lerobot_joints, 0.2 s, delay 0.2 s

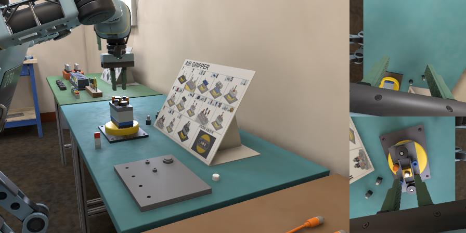R joints 133 7 -106 93 109 -76 161, 451 30 179, 1 1 -100, -99 -17 -1, 25. L joints 127 65 -77 106 -77 112 -36, 441 362 305, 0 0 -100, 99 17 0, 68. Torso joints 433. Base. Camera 359 -1083 381, 25 93 -28, 96 -27 -1
{"right_j1.pos": 133.2, "right_j2.pos": 7.0, "right_j3.pos": -106.1, "right_j4.pos": 92.7, "right_j5.pos": 109.1, "right_j6.pos": -75.6, "right_j7.pos": 160.8, "right_grip.pos": 23, "left_j1.pos": 126.8, "left_j2.pos": 64.7, "left_j3.pos": -77.1, "left_j4.pos": 106.1, "left_j5.pos": -77.0, "left_j6.pos": 111.6, "left_j7.pos": -35.5, "left_grip.pos": 62, "t1.pos": 432.8, "forward.pos": 0.0, "left.pos": 0.0, "turn_left.pos": 0.0}

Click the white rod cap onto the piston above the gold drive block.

{"right_j1.pos": 134.3, "right_j2.pos": 7.3, "right_j3.pos": -104.9, "right_j4.pos": 92.3, "right_j5.pos": 110.2, "right_j6.pos": -77.2, "right_j7.pos": 160.3, "right_grip.pos": 23, "left_j1.pos": 126.8, "left_j2.pos": 64.7, "left_j3.pos": -77.1, "left_j4.pos": 106.1, "left_j5.pos": -77.0, "left_j6.pos": 111.6, "left_j7.pos": -35.5, "left_grip.pos": 62, "t1.pos": 432.8, "forward.pos": 0.1, "left.pos": -0.1, "turn_left.pos": 0.0}
